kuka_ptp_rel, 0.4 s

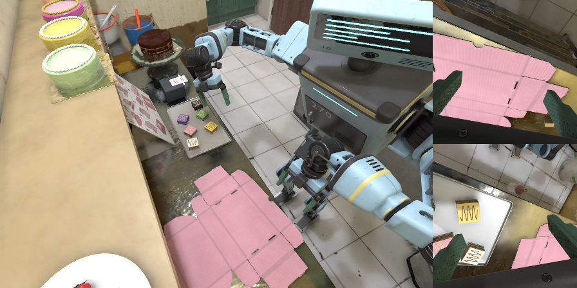R joints 72 84 -38 116 113 -91 4, 377 -376 997, -7 40 -91, -45 80 38, 110. L joints 122 35 -99 134 71 -86 100, 405 110 948, 34 -1 -94, 0 100 -1, 110. Torso joints 420. Base. Camera 773 259 1682, -31 -52 -79, -82 57 -6

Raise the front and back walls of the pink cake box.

R: PTP_REL {A1 13.25, A2 -14.66, A3 -14.46, A4 -2.37, A5 -7.18, A6 4.92, A7 -7.59}
L: PTP_REL {A1 -0.34, A2 -0.05, A3 -0.24, A4 -0.07, A5 -0.31, A6 0.14, A7 0.05}
SET_torso({t1 1.8})
